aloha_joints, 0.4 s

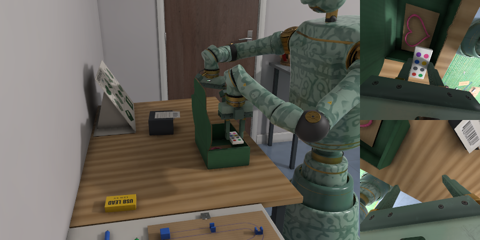R joints 75 49 -69 112 119 -122 54, 455 -229 132, 0 0 -100, 74 -68 0, 110. L joints 67 22 -61 102 119 -142 31, 466 92 117, 0 0 -100, -100 4 0, 39. Torso joints 305. Base. Camera 844 1050 595, -17 -91 -38, -98 20 -3
[1.170, 0.388, -1.060, 1.780, 2.070, -2.478, 0.533, 0.36, 1.313, 0.858, -1.199, 1.959, 2.082, -2.132, 0.943, 1.00, 0.305, 0.000, 0.000, 0.000]

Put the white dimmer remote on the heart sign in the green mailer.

[1.188, 0.238, -1.104, 1.691, 2.021, -2.463, 0.585, 0.33, 1.311, 0.856, -1.199, 1.957, 2.080, -2.131, 0.943, 1.00, 0.305, 0.000, 0.000, 0.000]
